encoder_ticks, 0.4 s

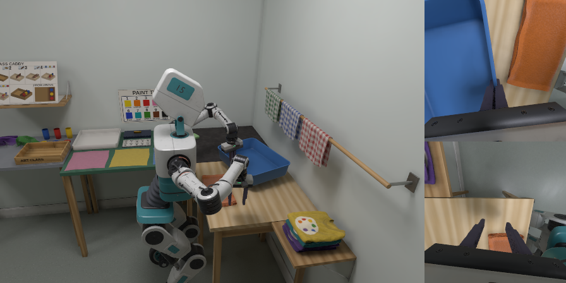R joints 123 75 -111 131 -73 86 -27, 330 -266 102, 2 14 -99, -99 14 0, 60. L joints 106 32 -95 114 97 -89 9, 406 104 96, 11 4 -99, -95 -30 -12, 3. Torso joints 243. Base. Camera -34 -1416 1024, 18 88 -44, 98 -18 2
3453,2900,787,3540,1222,3027,1744,60,3255,2410,964,3349,3153,1039,2153,3,243,0,0,2048

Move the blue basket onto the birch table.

3453,2901,787,3540,1222,3027,1743,60,3237,2313,972,3276,3139,1042,2108,0,243,0,0,2048
